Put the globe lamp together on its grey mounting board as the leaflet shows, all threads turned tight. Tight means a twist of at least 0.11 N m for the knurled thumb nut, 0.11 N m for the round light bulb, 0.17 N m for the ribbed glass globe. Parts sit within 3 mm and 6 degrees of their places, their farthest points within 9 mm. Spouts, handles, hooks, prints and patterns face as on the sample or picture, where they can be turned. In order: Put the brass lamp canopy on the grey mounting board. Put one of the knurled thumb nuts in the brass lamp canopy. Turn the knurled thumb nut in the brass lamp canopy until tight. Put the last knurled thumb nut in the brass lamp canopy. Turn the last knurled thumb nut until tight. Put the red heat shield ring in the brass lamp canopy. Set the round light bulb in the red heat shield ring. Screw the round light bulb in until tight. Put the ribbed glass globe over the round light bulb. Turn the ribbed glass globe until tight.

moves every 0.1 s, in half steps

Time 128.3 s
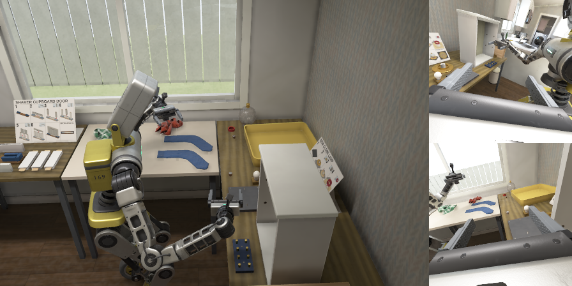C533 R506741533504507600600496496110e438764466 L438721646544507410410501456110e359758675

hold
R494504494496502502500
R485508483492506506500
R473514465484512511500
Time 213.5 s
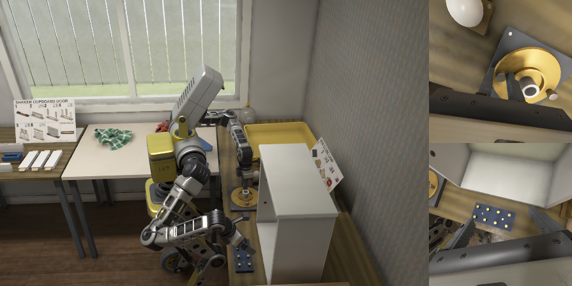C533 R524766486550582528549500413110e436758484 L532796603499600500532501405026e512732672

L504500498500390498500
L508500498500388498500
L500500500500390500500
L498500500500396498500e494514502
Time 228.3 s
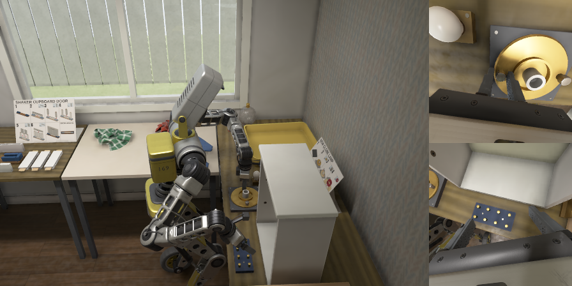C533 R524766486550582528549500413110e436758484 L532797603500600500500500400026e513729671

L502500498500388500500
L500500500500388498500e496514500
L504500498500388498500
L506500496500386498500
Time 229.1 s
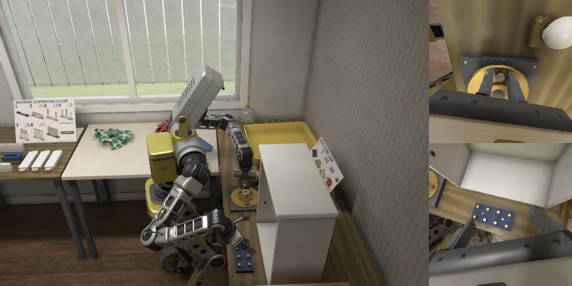C533 R524766486550582528549500413110e436758484 L533797603500600500600500492026e511737671

L500500500500478500500
hold
hold
L498500500500502500483
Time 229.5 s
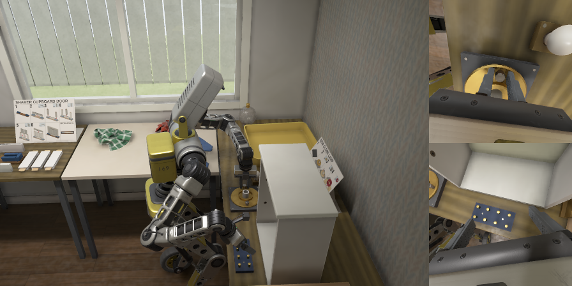C533 R524766486550582528549500413110e436758484 L533797603500600500600500498023e510738671

hold
hold
hold
L500500500500508500500
L500500500500546500500
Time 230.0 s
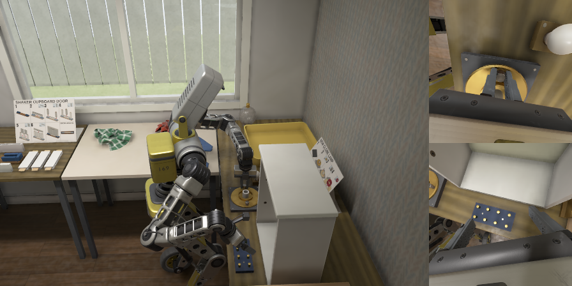C533 R524766486550582528549500413110e436758484 L533797603500600500600500496017e511738671

L500500500500586500500e508476502
L500500500500606500500
L500500500500610500500
L500500500500612500500
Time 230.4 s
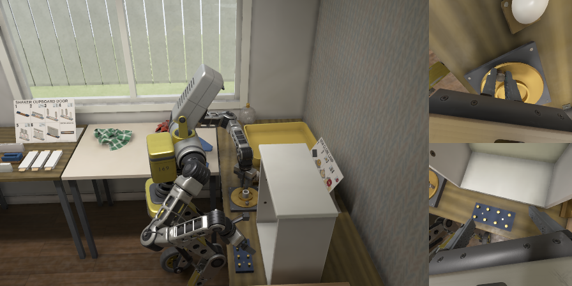C533 R524766486550582528549500413110e436758484 L532797603500600500573500431017e512733671

L500500500500612500500
L502500500500612500500
L502500500500612500500
L502500500500612500500
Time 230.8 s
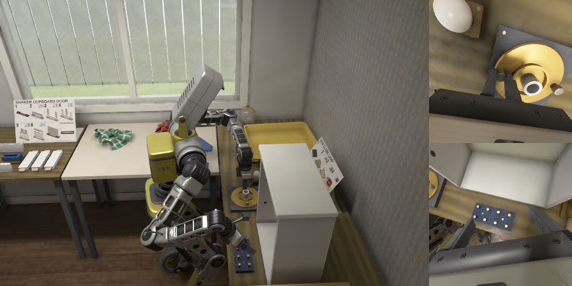C533 R524766486550582528549500413110e436758484 L532797603500600500499500400017e513730671

L502500500500612500500e506476498
L502500500500612500500
L502500500500610500500
L502500500500610500500
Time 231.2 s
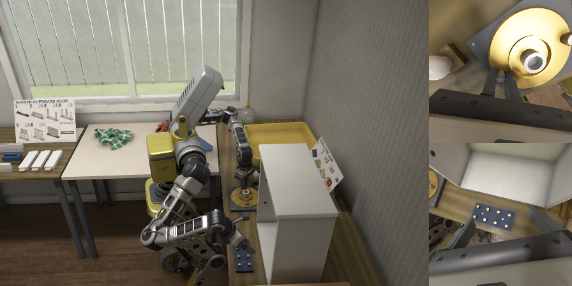C533 R524766486550582528549500413110e436757484 L533797603500600500426500433017e514725671

L500500500500612500500
L500500500500612500500
L500500500502612500500
L500500500502612500500
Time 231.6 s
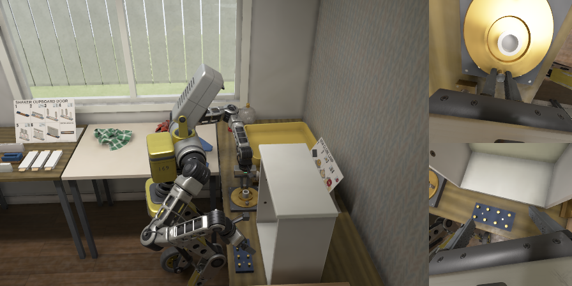C533 R524766486550582528549500413110e436757484 L533797603500600500400500509017e515722670

L500500500502612500500
L500500500502612500500
L500500500502612500500
L500500500502612500500
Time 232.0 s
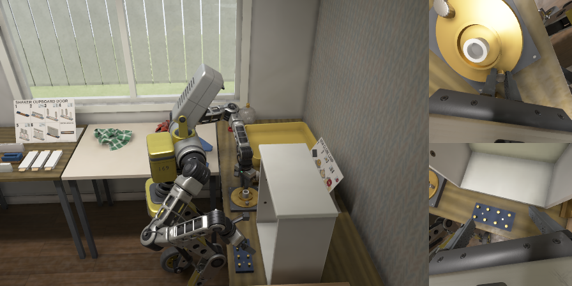C533 R524766486550582528549500413110e436757484 L533797603500600499439501580017e515720670

L500500500502612500500
L500500500502612500500e506484490
L500500500502610500500
L500500500502610500500
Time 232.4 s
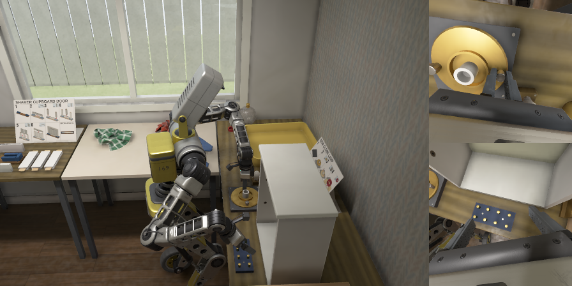C533 R524766486550582528549500413110e436757484 L533797603500600499517501599017e516717669

L500500500502612500500
L500500500502612500500
L500500500502606498500
L500500500502580498500
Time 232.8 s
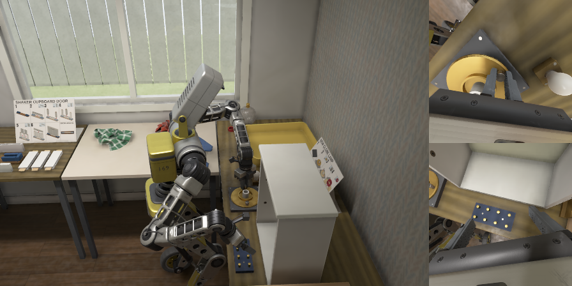C533 R524766486550582528549500413110e436757484 L533797603500600500583501556017e516716668

L500500500502548498500
L500500500502522498500
hold
hold
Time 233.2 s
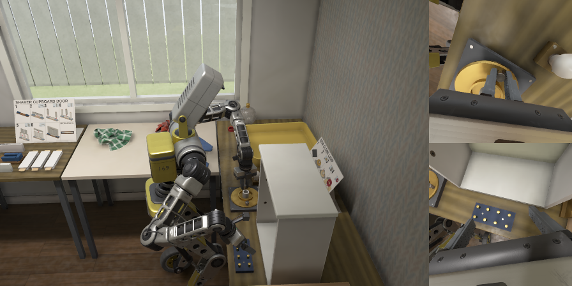C533 R524766486550582528549500413110e436757484 L533797603499600500593501536017e517715668

L500500502500500498510
L500500502500500498509
hold
hold
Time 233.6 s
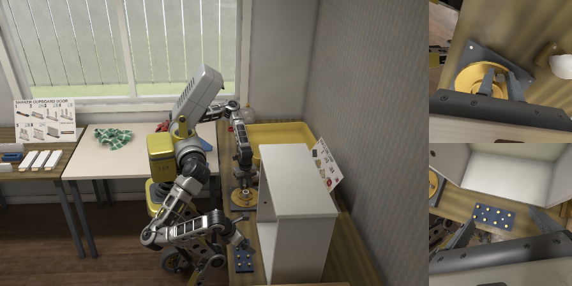C533 R524766486550582528549500413110e436757484 L533797603500600500593500536026e516715668

L500498500502492500500
L500500500500456500500
L502500498500414500500e500500502
L500500500500394500500
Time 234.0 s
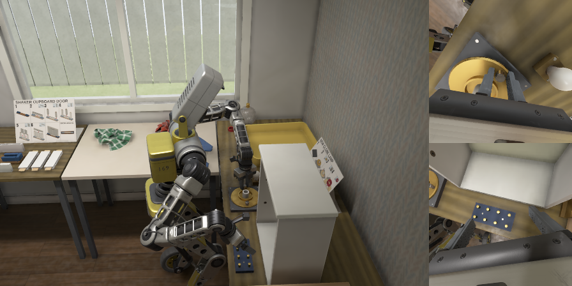C533 R524766486550582528549500413110e436758484 L533797603500600500577500563026e517715668

L500500500500390500500
L500500500500390500500
L502500498500390498500
L506500498500390498500
